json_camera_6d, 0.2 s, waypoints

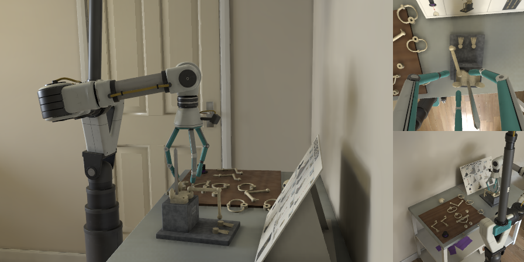R -20 130 1269, 2 98 19, -73 15 -67, 60, tips 0 -33 200, 32 18 200, -34 19 200. Camera 485, -3 -99 -16
{"arm": {"position": [-0.020, 0.130, 1.269], "rotation": [0.682, 0.126, -0.720, -0.731, 0.149, -0.666], "gripper": 0.060, "thumb": [0.000, -0.033, 0.200], "index": [0.032, 0.018, 0.200], "middle": [-0.034, 0.019, 0.200]}}

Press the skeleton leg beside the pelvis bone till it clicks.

{"arm": {"position": [-0.021, 0.141, 1.269], "rotation": [0.688, 0.101, -0.719, -0.725, 0.131, -0.676], "gripper": 0.050, "thumb": [0.000, -0.027, 0.200], "index": [0.027, 0.015, 0.200], "middle": [-0.029, 0.016, 0.200]}}
